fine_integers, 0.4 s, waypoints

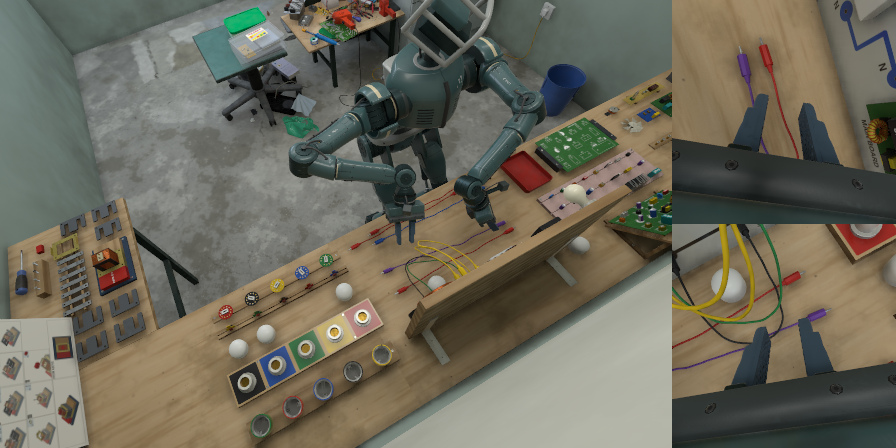R 442 -335 136, 56 -26 -78, -32 -94 9, 30. L 521 -40 100, 40 43 -81, 86 -49 16, 32. Base. Camera 803 -690 1145, -45 17 -88, 47 88 -8
44158,-33464,13553,27705,-4118,9349,2988,52141,-4014,9955,-24192,-14858,-8926,3247,0,0,0

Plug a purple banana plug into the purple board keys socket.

45512,-35090,8401,27653,-5720,10033,2988,50203,-528,7893,-21380,-15298,-7739,3247,-6,5,1
